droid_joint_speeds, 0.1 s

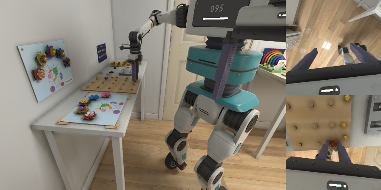R joints 80 103 -106 131 -106 69 -99, 247 -422 30, 0 0 -100, -77 -63 0, 31. L joints -34 128 38 119 116 -73 48, 385 275 217, 0 0 -100, 0 -100 0, 128. Torso joints 372. Base. Camera 686 353 352, -49 -75 -45, -84 54 2

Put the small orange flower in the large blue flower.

[0.09, 0.05, 0.24, 0.07, 0.21, 0.27, -0.09, 0.76, 0.00, 0.00, 0.00, 0.00, 0.00, 0.00, 0.00, 0.00, 0.000, 0.000, 0.000, 0.00]
